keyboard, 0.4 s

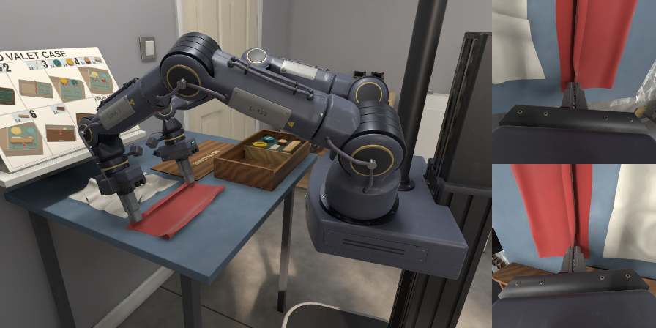R -169 425 886, 30 94 -15, -86 34 38, 2. L -265 424 672, 30 94 -15, 86 -34 -38, 2. Base. Camera 451, 0 39 92, 100 -1 0

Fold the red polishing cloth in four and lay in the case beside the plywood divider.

R> a1 f1 w1 z26 L> a1 f1 w1 z26
